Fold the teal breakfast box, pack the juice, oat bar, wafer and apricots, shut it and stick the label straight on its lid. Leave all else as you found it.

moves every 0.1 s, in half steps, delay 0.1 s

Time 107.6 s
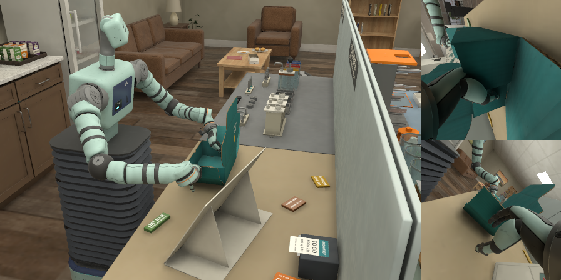C525 R483697590511592539523460588052t512507605i518572606m503572606e404665560 L512710680569570482525500597000t513467604i518458605m503457605e445686767

R518468582525500494500
R518482582528500492500m500501499
R518494580528500492500
R517506572523500494500
R514516563517500495500
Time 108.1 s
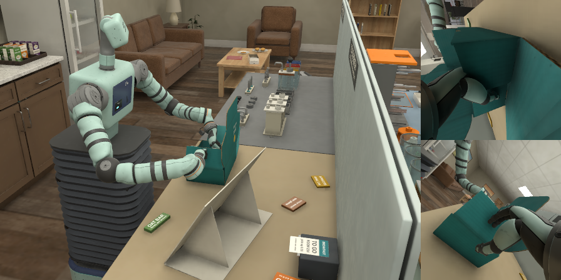C525 R489690612515579559520439576052t512507605i518571606m503572605e408673568 L512710680569570482525500597000t513467604i518458605m503457605e445686767

R510520552
R508520540498502500500
R506516529483502503500i500502500
R505512521470500508500 Lt505470484m501504498
R504510515463500506500m500500501
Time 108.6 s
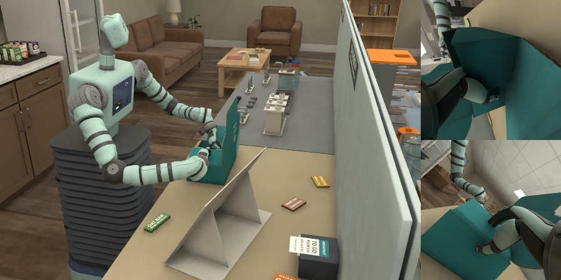C525 R492695625516577561520437575053t512507605i518572605m503572604e411678575 L512710680569570482525500597000t513467604i518458605m503457605e445686767

R504510513461500502500
R505510509462502498500t500505500i500497500m500498501
R505512507462502494500t501511499i500493500m500496500
R504514503463504492500t501521497i499487499m500493499
R504514503463504492500t500513498i499491499m500495499
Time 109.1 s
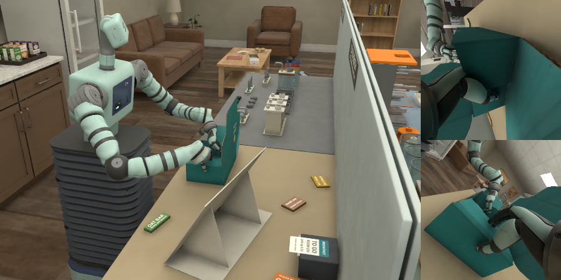C525 R493699627516594530522467592049t513509605i518571605m503572605e415672572 L512710680569570482525500597000t512467604i518458605m504457605e445686767

R504514503463504490500t499507500m500497500
R504516503465506489500t500503500i500496500
R504516501468508485500t500506500i500494500m500496500
R505516497471506481500t500507499i500494500m500495500
R503514494475506480500t500508499
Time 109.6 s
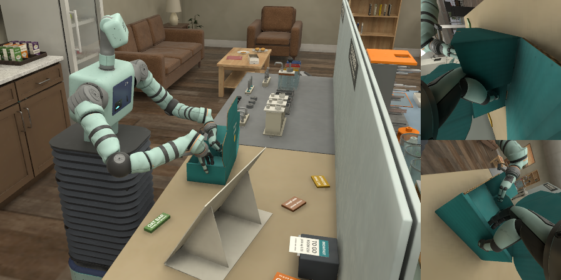C525 R495703626526596497525496597035t513517604i517564605m503566605e416668570 L512710680569570482525500597000t512467604i518458605m504457605e445686767

R503514494479506480500t500508499i500494499m500496500
R501512494488504488500t500509499i500492499m500496500
R499510492495502495500t500509498i500492498m500496499
R500508486t500510498i500492499m500495499
R503508482t501510497i500492498m500495499
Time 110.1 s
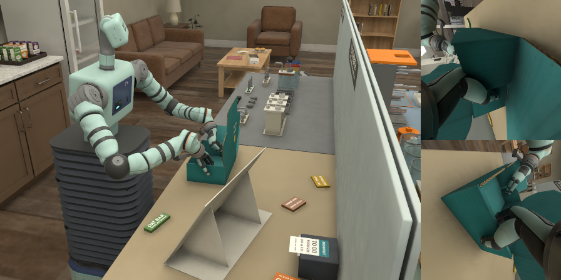C525 R496707624538590480530508595021t513525603i518557604m503559605e414671570 L512710680569570482525500597000t512467604i518458605m504457605e445686767

R502508484i500489498
Rt501508498i499488497m500495499
R502514490t501509498i499487497
R502522490t501510497i499486496m500494498
R502528488t502513495i500488497
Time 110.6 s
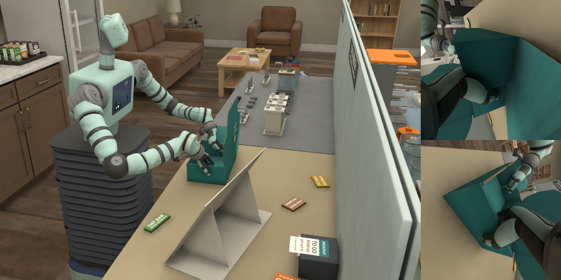C525 R496707623539590481529507595018t513527603i518558604m503558604e413671570 L512710680569570482525500597000t512467604i518458605m504457605e445686766

R502534488t502514495i500488497
R500540486t503516494i500487497
R500538486t503517494m501493499
R500532486497500504500
R500530486t504519493i500483496m501491498
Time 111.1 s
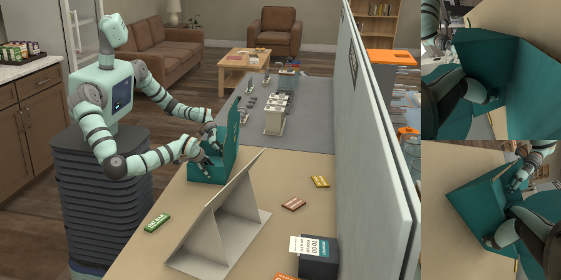C525 R496710623540590482529506595020t511527603i517559604m503559604e413672571 L512710680569570482525500597000t512467604i518458605m504457605e445686766

hold
Rt504521492i500481495
R500526486
R500518486t505520492
R500508486t504519493i500482496
R500496488t504517494i500483496
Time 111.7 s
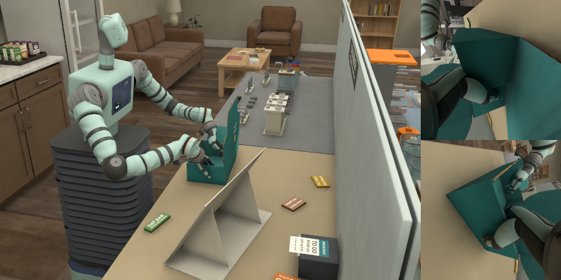C525 R496710623540590482529506596020t511527603i517560605m503560605e412672571 L512710680569570482525500597000t512467604i518458605m504457605e445686766

R500484488t504519492i500481495
R500484490t503521491i500479494m500489497 Lt507470484
R499492494t503522491
R499506496
R499514496t503521490
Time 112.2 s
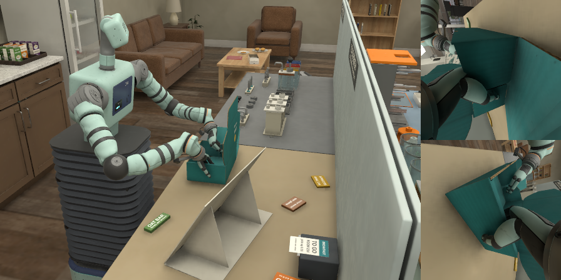C525 R496708622539590481529508595014t513529603i519556605m503556604e413671569 L512710680569570482525500597000t513467604i518458605m504457605e445686766

R498518498t503524489i498481493m500490497
R498518500
R498522500
R500522500i500487495m501494498
R500522500i500485495m501494498 L500504500
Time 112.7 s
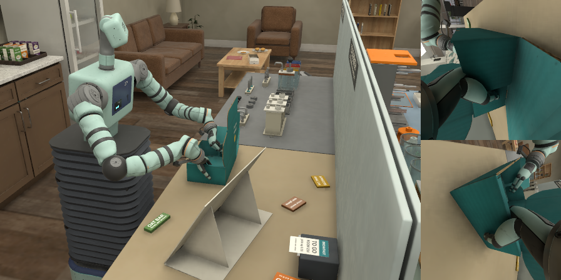C525 R496711621539590481529508595004t511534601i516550603m503551603e412672570 L512710680569570482525500597000t513467604i518458605m504457605e445686766

hold
hold
hold
R502522498t505518492i501488496m500496499
R502526498t504513495i502492497m500497500
R500528498t504510497i502494498m500499500
